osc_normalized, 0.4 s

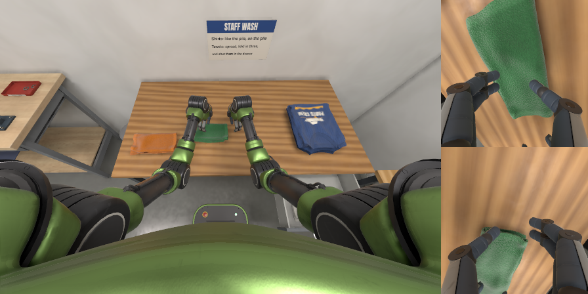R 635 -87 898, -13 -6 -99, -90 -40 14, 49, tips 0 -33 146, 12 32 147, -12 32 147. L 635 92 898, -13 6 -99, 90 -40 -14, 49, tips 0 34 145, 12 -33 147, -12 -33 147. Base. Head 0 63. Camera 100 2 1663, 45 0 -89, 0 -100 0

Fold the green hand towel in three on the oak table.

[0.000, 0.000, 0.000, 0.000, 0.000, 0.000, 0.22, 0.000, 0.000, 0.000, 0.000, 0.000, 0.000, 0.000, 0.000, 0.000, 0.001, 0.002, 0.000, 0.000, 0.000, 0.000, 0.21, 0.000, 0.000, 0.000, 0.000, 0.000, 0.000, 0.000, 0.000, 0.000, 0.224, 0.384, -0.003, 0.000, 0.000]
